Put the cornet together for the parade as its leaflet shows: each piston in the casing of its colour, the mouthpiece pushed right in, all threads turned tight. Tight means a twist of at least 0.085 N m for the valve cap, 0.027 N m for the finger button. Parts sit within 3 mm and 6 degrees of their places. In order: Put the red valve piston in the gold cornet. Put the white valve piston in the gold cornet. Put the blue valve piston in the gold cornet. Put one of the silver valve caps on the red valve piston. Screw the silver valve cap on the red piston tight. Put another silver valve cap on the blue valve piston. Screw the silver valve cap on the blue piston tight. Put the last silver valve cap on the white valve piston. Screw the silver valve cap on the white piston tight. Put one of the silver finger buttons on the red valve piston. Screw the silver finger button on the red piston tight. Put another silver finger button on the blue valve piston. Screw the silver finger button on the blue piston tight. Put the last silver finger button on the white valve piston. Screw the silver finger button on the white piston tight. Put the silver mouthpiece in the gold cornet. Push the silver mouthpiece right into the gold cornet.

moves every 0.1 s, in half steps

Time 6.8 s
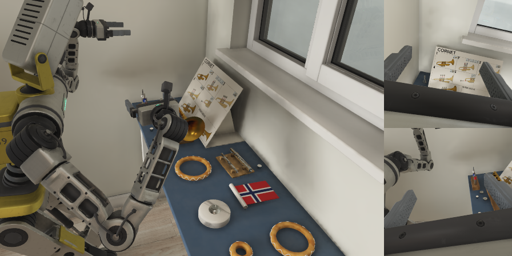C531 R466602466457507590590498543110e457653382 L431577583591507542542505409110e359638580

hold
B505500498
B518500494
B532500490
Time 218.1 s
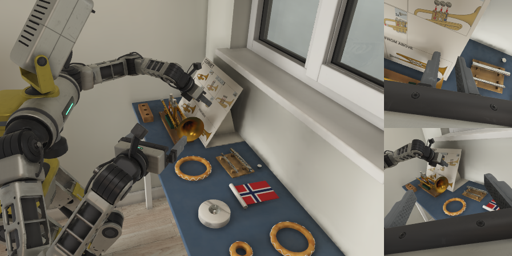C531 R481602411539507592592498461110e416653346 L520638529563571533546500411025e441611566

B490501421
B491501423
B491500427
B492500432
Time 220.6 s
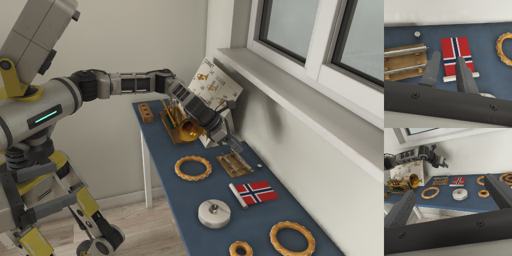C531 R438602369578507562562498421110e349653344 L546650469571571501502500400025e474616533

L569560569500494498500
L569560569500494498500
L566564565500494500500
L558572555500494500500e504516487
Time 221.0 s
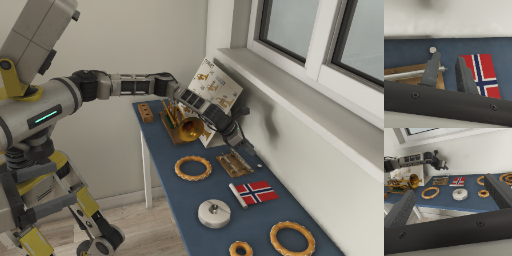C531 R438602369578507562562498421110e349653344 L561663485570571505507500400025e473620534

L546580545500494500500
L527570528
L510556510500498498500
L502530500500498498500
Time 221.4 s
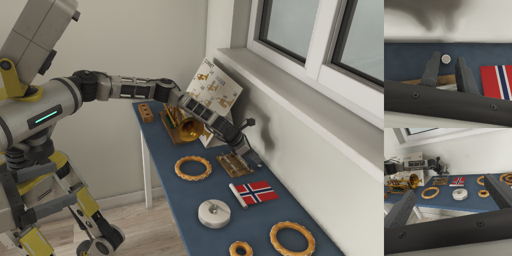C531 R438602369578507562562498421110e349653344 L568678491570571507510500401025e474624531

hold
hold
hold
L494480499
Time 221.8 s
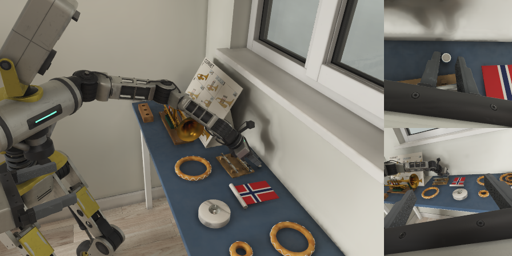C531 R438602369578507562562498421110e349653344 L568679491571570507510500401025e474625530

L487464498
L475468496
L467482498
L475492498
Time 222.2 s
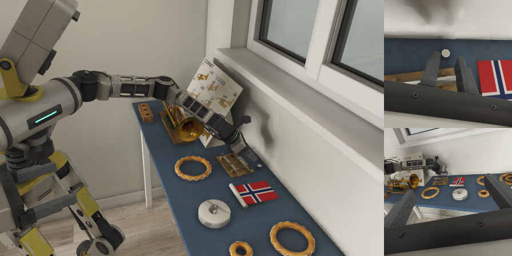C531 R438602369578507562562498421110e349653344 L563673490571570507510500401025e472623535

hold
hold
hold
L494482499
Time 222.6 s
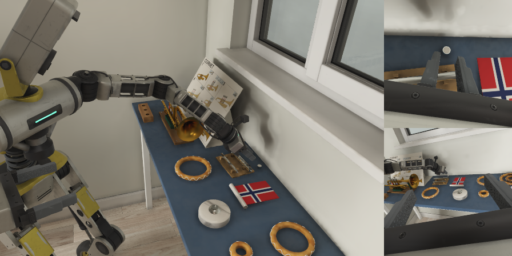C531 R438602369578507562562498421110e349653344 L562673490571570508510500401025e472622536

L487466498
L475468498
L467482496
L475492498
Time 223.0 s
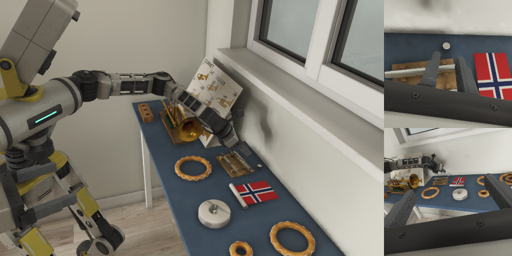C531 R438602369578507562562498421110e349653344 L556667490571570507510500401025e470620539

hold
hold
hold
L510490500
L525484502
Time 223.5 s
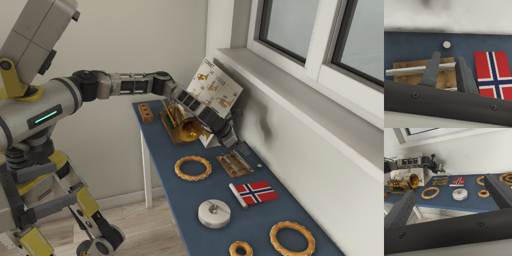C531 R438602369578507562562498421110e349653344 L557666490571570508510500401025e470620539

L547492504
L562514505
L548544506
L523566502
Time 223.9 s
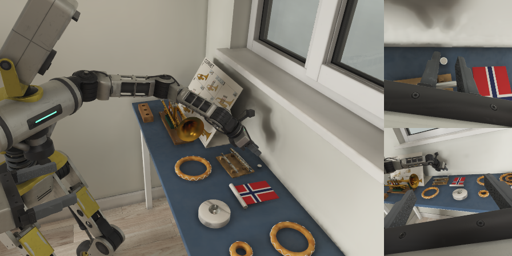C531 R438602369578507562562498421110e349653344 L567669491570571508510500401025e473622533

L508562501e503518483
L502544502
L500522500
hold
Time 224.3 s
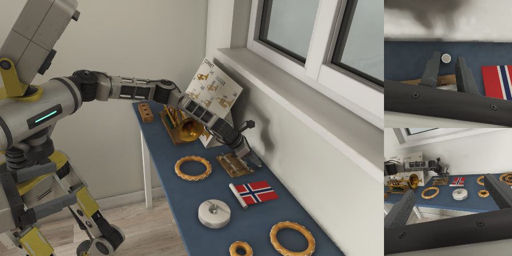C531 R438602369578507562562498421110e349653344 L568679491571570507510500401025e474625530

L500502500
hold
hold
hold
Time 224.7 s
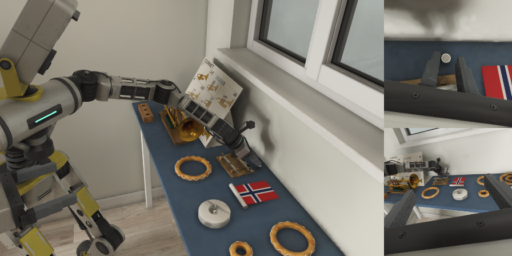C531 R438602369578507562562498421110e349653344 L568679491571570507510500401025e474625530

L494480501
L486464500
L473468497
L467482496
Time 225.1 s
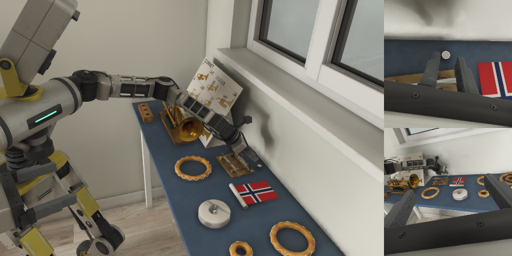C531 R438602369578507562562498421110e349653344 L565674491571570507510500401025e473623533

L477492496
L492498499
hold
hold
L513512502
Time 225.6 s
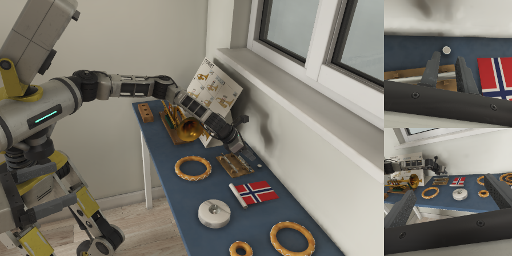C531 R438602369578507562562498421110e349653344 L562673491571570508510500401025e472623536

L527524501
L529530503
L525526504
L514516502
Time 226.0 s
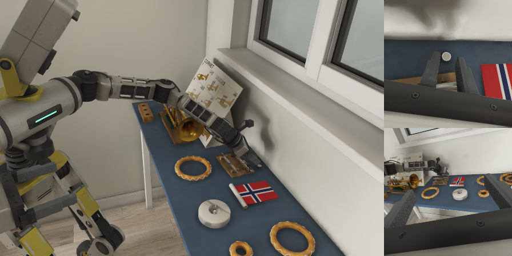C531 R438602369578507562562498421110e349653344 L567678491571570507510500401025e473625531

hold
hold
hold
L496482501
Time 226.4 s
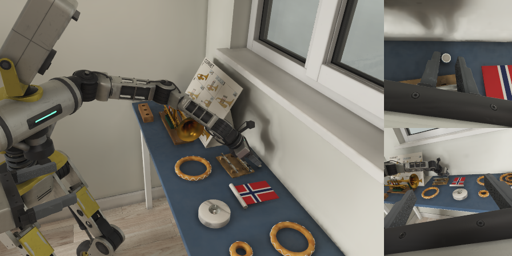C531 R438602369578507562562498421110e349653344 L568679491571570508510500401025e474625530

L488464500
L473466497
L465482496
L477494496
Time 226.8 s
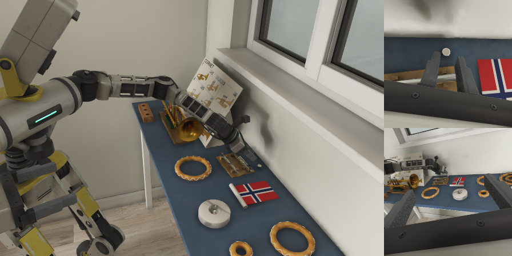C531 R438602369578507562562498421110e349653344 L562673491571570508510500401025e472623535

L494498499
L500500500
hold
L500496500
L494482499
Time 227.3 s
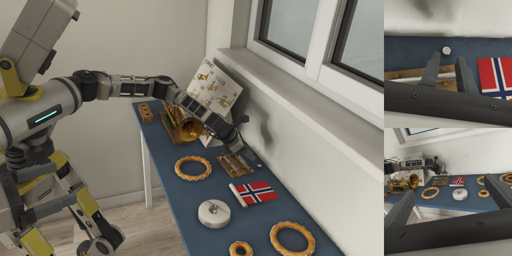C531 R438602369578507562562498421110e349653344 L562673491571570508510500401025e472623535

L487466498
L473470499
L465482496
L477492498
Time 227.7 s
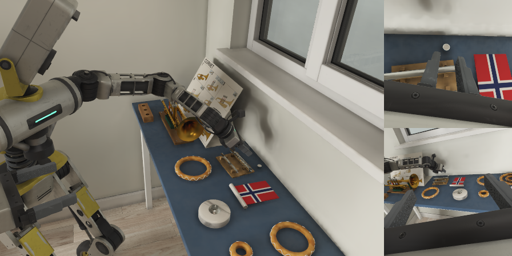C531 R438602369578507562562498421110e349653344 L557667490571570507510500401025e470621539

hold
L500502500
hold
L500500500
L510492500
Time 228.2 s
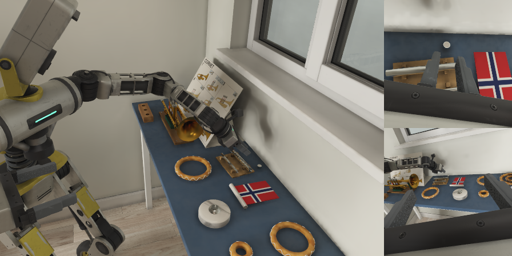C531 R438602369578507562562498421110e349653344 L556667490571570508510500401025e470621540

L525484502
L547492504e517492473
L562512505
L548544506
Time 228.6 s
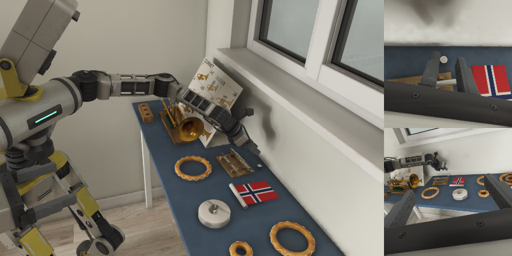C531 R438602369578507562562498421110e349653344 L565666491571571508510500401025e473620534

L521568502
L506562501
L500544500
L500524500
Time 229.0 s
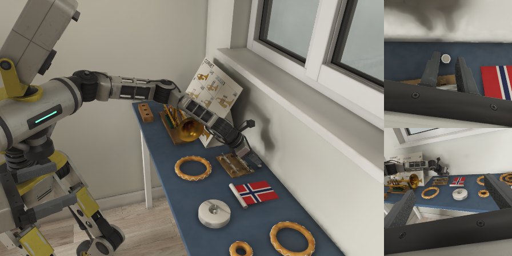C531 R438602369578507562562498421110e349653344 L568679491571570508510500401025e474625530

L500508500
hold
hold
hold
L509508503
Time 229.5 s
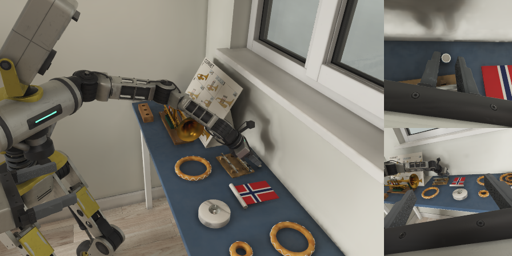C531 R438602369578507562562498421110e349653344 L569679491571570507510500401025e474625530

L517514503
L514518502
L510518500
L506520501
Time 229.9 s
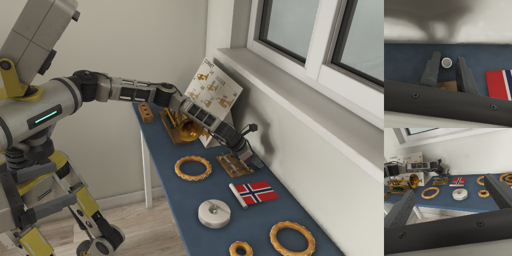C531 R438602369578507562562498421110e349653344 L572683492571570508510500401025e475627527

L502518500
L500512500
L500504500
hold
hold
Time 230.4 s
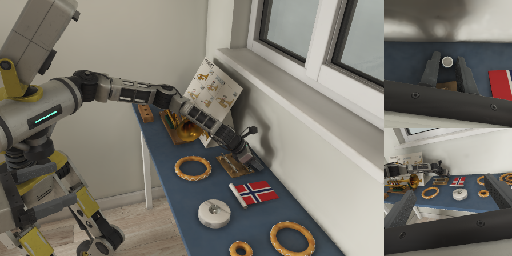C531 R438602369578507562562498421110e349653344 L572686492571570508510500401025e475628526

L494480499
L487464498
L475466498
L467482496
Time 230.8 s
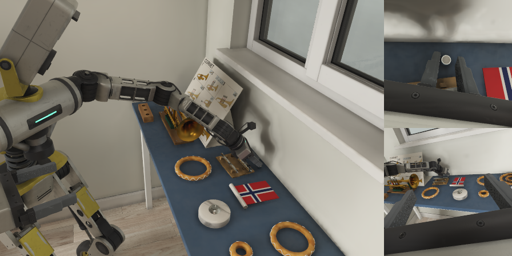C531 R438602369578507562562498421110e349653344 L569680491571570507510500401025e474626530

L475494498
L492498499
hold
hold
hold
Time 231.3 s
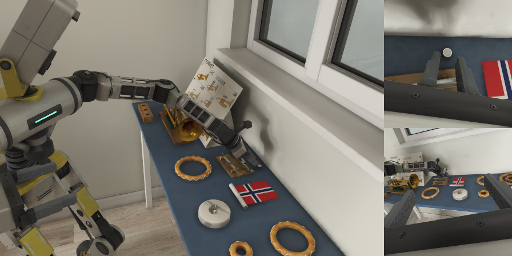C531 R438602369578507562562498421110e349653344 L565679491571570508510500401025e473625532

L494482499
L486466498
L473468499
L467482496
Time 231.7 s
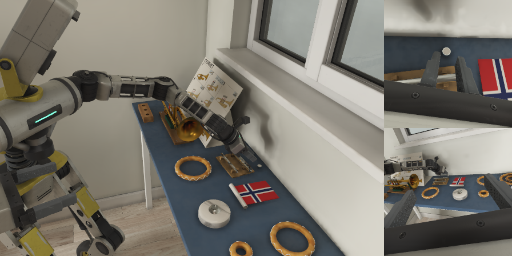C531 R438602369578507562562498421110e349653344 L562674491571570507510500401025e472623535

L477492498
hold
L500502500
hold
hold
